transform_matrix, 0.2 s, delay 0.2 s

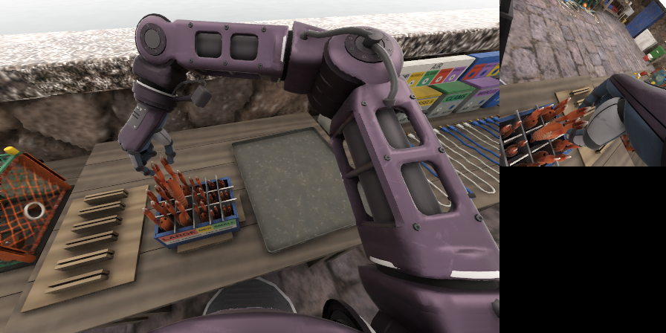R 348 171 269, 0 0 -100, -73 68 0, 17, tips 13 19 104, 13 60 105, 6 37 55, -8 35 49, -18 35 44. Base. Head -1 50. Camera 128 -3 522, 64 -2 -77, -3 -100 0
matrix: -0.684 -0.730 -0.001 0.348 -0.730 0.684 0.003 0.171 -0.002 0.002 -1.000 0.269; gripper: 0.017; thumb: 0.013 0.019 0.104; index: 0.013 0.060 0.105; middle: 0.006 0.037 0.055; ring: -0.008 0.035 0.049; little: -0.018 0.035 0.044
base: 0.000 0.000 0.000
head: -0.026 0.872

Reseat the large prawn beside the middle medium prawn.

matrix: -0.684 -0.729 -0.002 0.348 -0.729 0.684 0.002 0.171 0.000 0.003 -1.000 0.288; gripper: 0.002; thumb: 0.013 0.028 0.103; index: 0.014 0.051 0.103; ring: -0.008 0.035 0.048
